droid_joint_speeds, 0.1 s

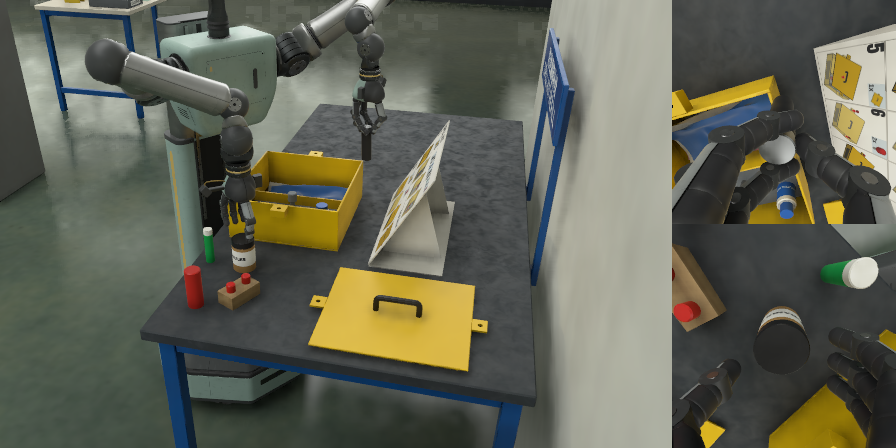R joints 125 39 -130 110 -66 20 -13, 506 -244 121, -1 0 -100, -98 20 1, 74, tips 0 -47 145, 23 45 147, 0 45 147, -23 45 146. L joints 144 48 -126 125 -76 32 -5, 428 254 238, 1 -1 -100, 96 27 1, 24, tips 0 17 144, 23 6 142, 0 -25 147, -23 8 142. Torso joints 667. Base. Camera 1702 -969 912, -66 57 -49, 65 76 1

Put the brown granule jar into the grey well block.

[-0.24, 0.07, 0.16, -0.06, -0.09, -0.16, -0.07, 0.43, 0.000, 0.000, 0.000, 0.000, 0.000, 0.000, 0.000, 0.000, 0.000, 0.000, 0.000, 0.000, -0.01, 0.00, 0.00, 0.00, 0.01, -0.01, 0.01, 0.93, 0.000, 0.000, 0.000, 0.000, 0.000, 0.000, 0.000, 0.000, 0.000, 0.000, 0.000, 0.000, 0.006, 0.000, 0.000, 0.00]
